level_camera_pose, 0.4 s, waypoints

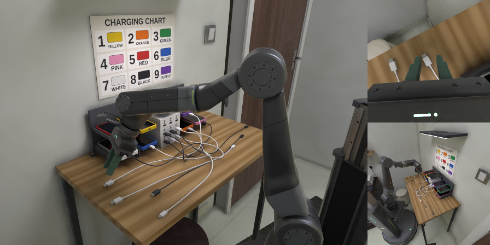R -226 477 704, -45 87 -21, -42 0 91, 31. Camera 1384, 1 41 91, 100 -2 0
R444619426455587479458500591031

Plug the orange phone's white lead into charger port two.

R444630425456587477453500588031
